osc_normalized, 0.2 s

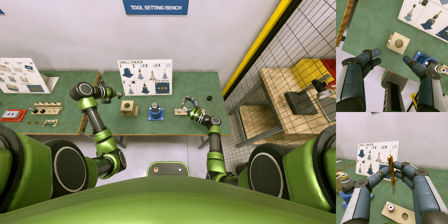R 554 -123 1081, 91 40 -1, 40 -91 0, 4, tips 0 -11 145, 12 10 146, -12 10 147. L 522 339 1137, 32 11 -94, 34 -94 1, 47, tips 0 33 146, 12 -31 146, -12 -31 147. Base. Head 0 63. Camera 96 0 1809, 45 0 -89, 0 -100 0

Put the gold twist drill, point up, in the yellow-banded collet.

[-0.013, 0.265, 0.106, -0.004, 0.009, 0.030, 1.00, 0.000, 0.000, 0.000, 0.000, 0.000, 0.000, 0.000, 0.000, 0.000, 0.000, 0.000, 0.000, 0.000, 0.000, 0.000, 0.25, 0.000, 0.000, 0.000, 0.000, 0.000, 0.000, 0.000, 0.000, 0.000, 0.000, 0.000, 0.000, 0.000, 0.000]
